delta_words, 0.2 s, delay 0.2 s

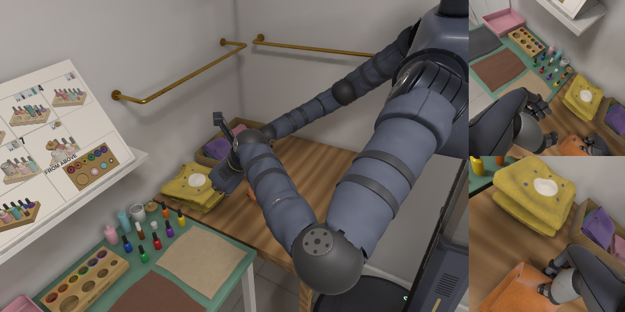R 20 811 964, 24 96 -17, -78 29 56, 5, tips 14 30 125, 21 49 125, 4 51 127, -12 47 122, -28 49 110. L -60 556 711, 15 63 76, 80 -53 28, 31, tips 15 -24 124, 21 -70 125, 4 -70 125, -12 -69 122, -28 -72 110. Base. Camera 858, -5 58 82, 100 8 0

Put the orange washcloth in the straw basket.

R up 2 away 1 tipaway 0 close 5t504529490i498487494m501490495r500500500l500500500 L down 1 close 1t500500499i500500500m500500500r500501500l500500499 B500500500
